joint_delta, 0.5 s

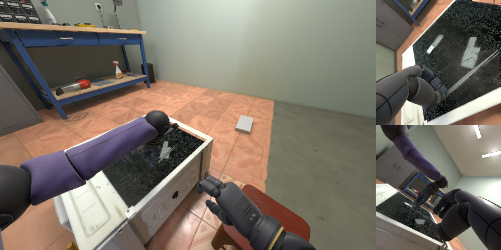R joints 37 19 -69 87 -13 8 35, 445 90 458, 24 66 -71, 31 64 70, 23, tips 16 21 106, 26 59 106, 7 59 106. L joints 25 13 -9 92 -8 -100 97, 496 329 387, -8 -26 -96, 4 -97 26, 0, tips 17 -36 105, 26 -42 106, 7 -42 106. Torso joints 65. Camera 285 47 780, 71 43 -56, 52 -85 0

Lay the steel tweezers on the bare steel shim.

R500499500498500501500500t500500500i500500500m500501500 L638463476245365560644500t503477489i500517489m500509495
